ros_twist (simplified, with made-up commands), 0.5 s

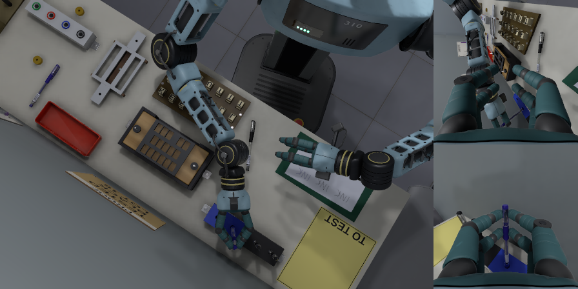R 632 -34 161, 92 35 -19, 35 -94 -1, 5, tips 18 -11 131, 19 10 131, -19 11 130, -19 -11 130. L 375 13 186, 2 -88 -48, -5 48 -88, 21, tips 19 19 131, 19 -18 131, -19 -19 131, -19 19 131. Base. Camera 525 -109 1186, -11 -4 -99, -32 95 -1

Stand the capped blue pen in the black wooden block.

right_twist: {linear: {x: -0.039, y: -0.016, z: -0.003}, angular: {x: 0.10, y: -0.29, z: -0.01}}
right_gripper: {position: 0.000}
right_thumb: {thumb_x: 0.000, thumb_y: 0.000, thumb_z: 0.000}
right_index: {index_x: 0.000, index_y: 0.000, index_z: 0.000}
right_middle: {middle_x: 0.000, middle_y: 0.000, middle_z: 0.000}
right_ring: {ring_x: 0.000, ring_y: 0.000, ring_z: 0.000}
left_twist: {linear: {x: 0.000, y: 0.001, z: 0.000}, angular: {x: 0.00, y: 0.00, z: 0.00}}
left_gripper: {position: 0.021}
left_thumb: {thumb_x: 0.000, thumb_y: 0.000, thumb_z: 0.000}
left_index: {index_x: 0.000, index_y: 0.000, index_z: 0.000}
left_middle: {middle_x: 0.000, middle_y: 0.000, middle_z: 0.000}
left_ring: {ring_x: 0.000, ring_y: 0.000, ring_z: 0.000}
cmd_vel: {linear: {x: 0.000, y: 0.000}, angular: {z: 0.000}}
